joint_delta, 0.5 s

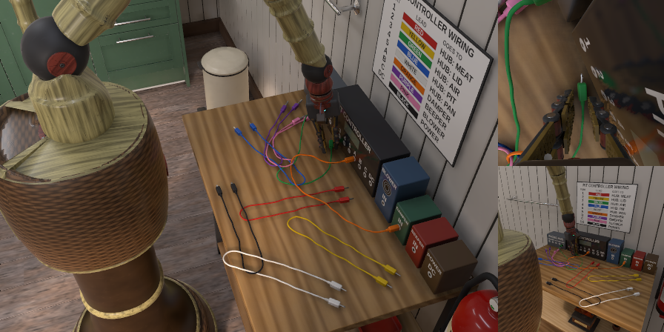R joints -9 52 34 68 -22 17 -38, 702 74 25, 19 -8 -98, 91 -37 20, 22. Torso joints 409. Base. Camera 160 -952 1088, 19 68 -71, 96 -29 -3

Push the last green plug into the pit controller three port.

R501497502505503492493478 B500500500
